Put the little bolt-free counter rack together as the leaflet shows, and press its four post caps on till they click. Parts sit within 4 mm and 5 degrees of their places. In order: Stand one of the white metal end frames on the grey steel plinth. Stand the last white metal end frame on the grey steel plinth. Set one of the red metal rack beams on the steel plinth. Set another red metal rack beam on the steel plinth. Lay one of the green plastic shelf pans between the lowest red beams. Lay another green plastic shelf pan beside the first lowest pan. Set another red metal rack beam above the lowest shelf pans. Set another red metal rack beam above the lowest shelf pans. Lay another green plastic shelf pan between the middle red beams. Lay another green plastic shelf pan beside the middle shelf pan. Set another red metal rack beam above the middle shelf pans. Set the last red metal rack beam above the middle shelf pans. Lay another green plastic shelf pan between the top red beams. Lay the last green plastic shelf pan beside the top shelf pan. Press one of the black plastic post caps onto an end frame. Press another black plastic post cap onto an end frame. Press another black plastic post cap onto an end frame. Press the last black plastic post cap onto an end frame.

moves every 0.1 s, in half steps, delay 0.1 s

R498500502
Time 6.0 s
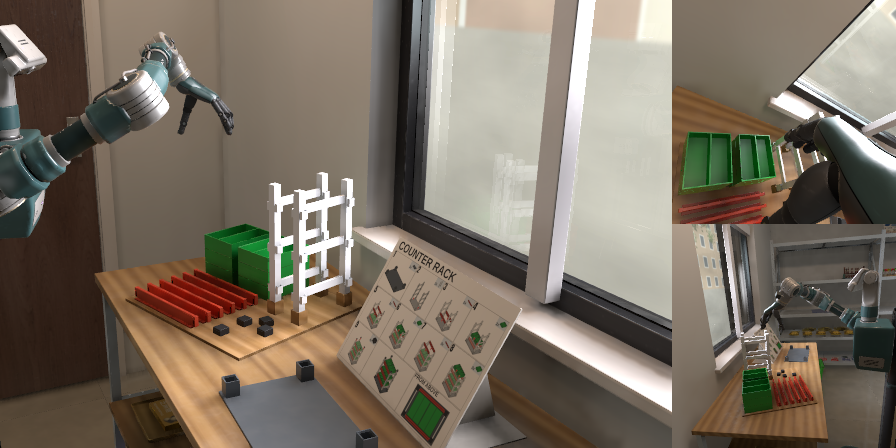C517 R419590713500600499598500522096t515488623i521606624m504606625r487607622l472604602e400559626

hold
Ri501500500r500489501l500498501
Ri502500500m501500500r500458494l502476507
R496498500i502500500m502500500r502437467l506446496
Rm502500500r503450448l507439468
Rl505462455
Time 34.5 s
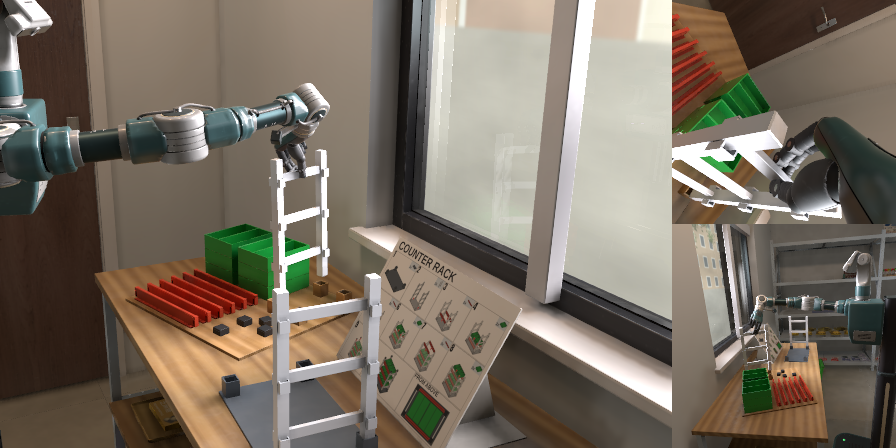C517 R479610686529591530427501568003t515537625i525554626m507556626r491540558l479540553e426572602

hold
Ri498489496r500502499l500501499
hold
hold
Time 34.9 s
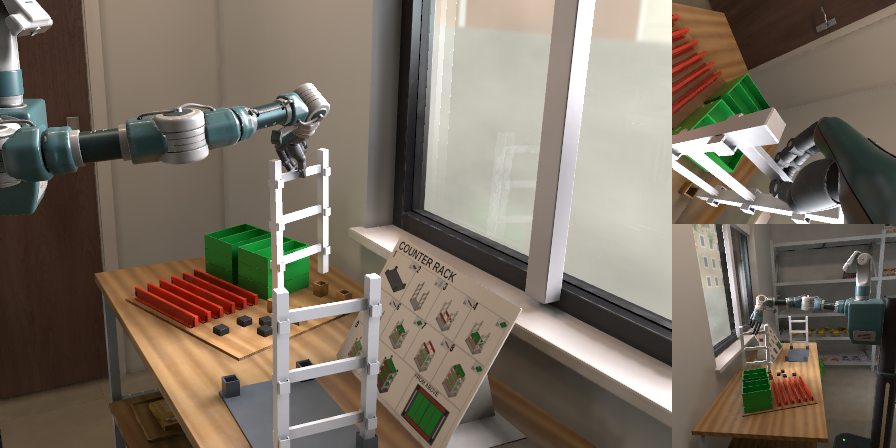C517 R479610685529591530427501568003t515537625i524555626m506555625r490541557l478541552e426572602

hold
hold
R494496494
R493496484500502500500
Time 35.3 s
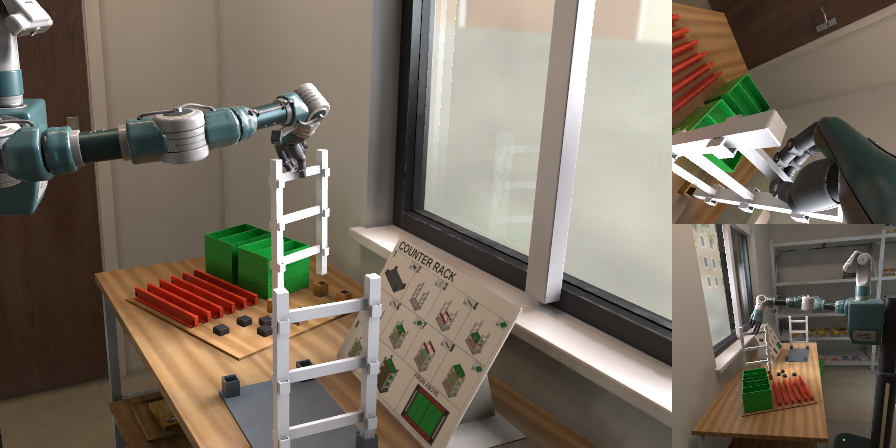C517 R479610685529591530427501568003t515537625i525554626m506555625r490542556l478542551e426572602

R491494464500506500500
R490494444500508498500
R489492420500510498500e505496402
R485492403500512500500e498494390
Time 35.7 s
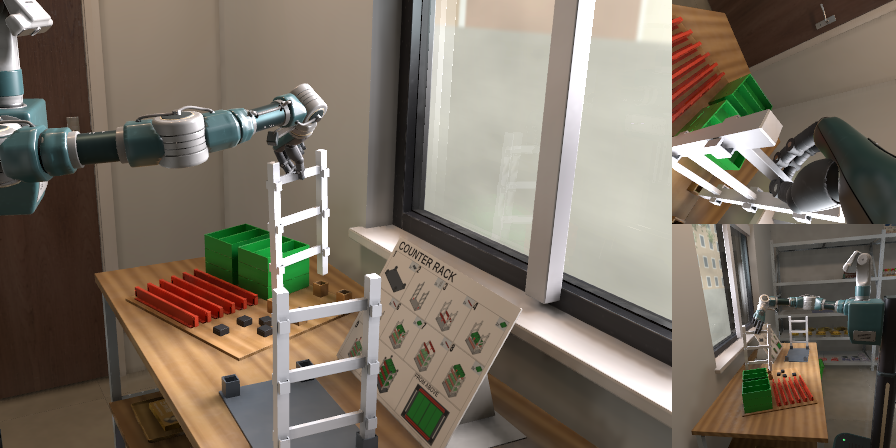C517 R479610677531591529430501572003t515537625i525554626m506555625r490542556l478542551e427571586

R482490389500514500500e488496380
R482490379500514500500e480500381
R482488375500514502500e470498385
R482488375500516502500e462502389
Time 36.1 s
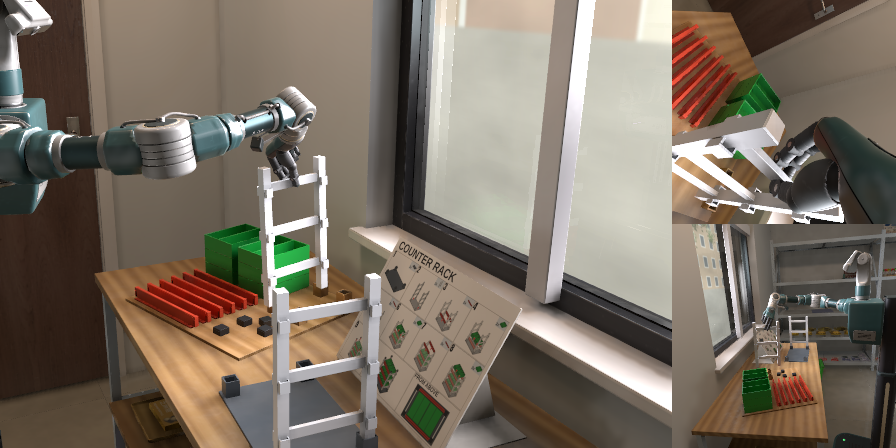C517 R477609656534590526437501578003t515537625i525554626m506555625r490542556l478542551e425571565

R482488375500516500500e456504394
R482490375500516500500e449504402
R482490375500516502500e445506410
R482490375500516502500i496488495e443506418
